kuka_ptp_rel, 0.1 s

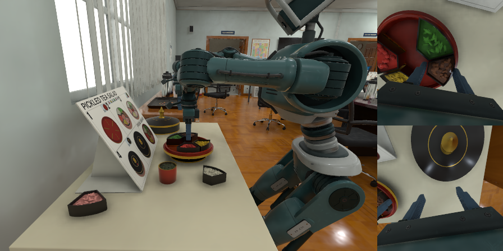R joints 110 38 -118 81 -71 78 19, 538 -244 142, -1 1 -100, 31 -95 -1, 76. L joints 94 10 -105 89 -86 76 -89, 437 -14 68, 0 1 -100, 22 -97 -1, 64. Torso joints 338. Base. Camera 267 783 359, 20 -94 -29, -98 -21 1

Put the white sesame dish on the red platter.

R: PTP_REL {A1 0.02, A2 0.02, A3 0.00, A4 0.05, A5 -0.01, A6 0.00, A7 0.03}
L: PTP_REL {A1 0.81, A2 0.30, A3 0.65, A4 0.35, A5 0.73, A6 0.80, A7 -0.08}
L: GRIP(76.4)
